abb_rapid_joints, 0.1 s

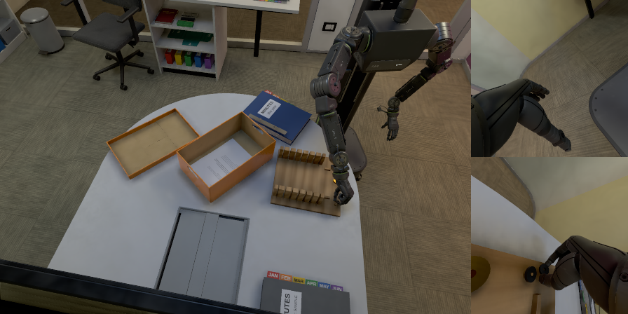R joints 87 37 -135 64 44 -7 37, 667 -318 774, 30 -32 -90, 77 64 3, 8, tips 11 23 104, 13 51 105, 6 37 60, -8 34 53, -18 33 48. L joints -26 43 -61 84 -68 -42 124, 106 245 502, 0 0 -100, -100 0 0, 81, tips 13 10 103, 18 -89 104, 3 -90 105, -11 -90 102, -24 -88 86. Torso joints 695. Base. Camera 1180 -836 1914, -57 7 -82, 10 100 1
T_ROB_R: MoveAbsJ [87.4,37.4,-135.1,64.4,43.5,-6.9,37.0], vmax, fine, tool0;
T_ROB_R: g_MoveTo 8.2;
T_ROB_R: Set_thumb [11.4,23.0,104.4];
T_ROB_R: Set_index [13.0,50.9,105.4];
T_ROB_R: Set_middle [5.7,36.6,60.1];
T_ROB_R: Set_ring [-8.4,34.1,52.9];
T_ROB_R: Set_little [-18.1,33.0,47.8];
T_ROB_L: MoveAbsJ [-26.2,42.9,-60.5,84.1,-68.0,-42.4,123.5], vmax, fine, tool0;
T_ROB_L: g_MoveTo 80.6;
T_ROB_L: Set_thumb [12.6,10.3,103.3];
T_ROB_L: Set_index [17.7,-89.1,104.2];
T_ROB_L: Set_middle [3.4,-89.6,105.2];
T_ROB_L: Set_ring [-10.5,-90.1,102.1];
T_ROB_L: Set_little [-23.7,-87.9,85.7];
Set_torso [695.2];
Set_base [0.0,0.0,0.0];

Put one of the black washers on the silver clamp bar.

T_ROB_R: MoveAbsJ [89.1,38.1,-135.5,66.5,43.8,-7.8,37.0], vmax, fine, tool0;
T_ROB_R: g_MoveTo 0.0;
T_ROB_R: Set_thumb [12.5,26.2,103.7];
T_ROB_R: Set_index [13.3,47.9,104.4];
T_ROB_R: Set_middle [5.7,36.5,60.4];
T_ROB_R: Set_ring [-8.4,34.2,53.2];
T_ROB_R: Set_little [-17.9,33.0,48.3];
Set_base [0.0,-0.1,0.0];
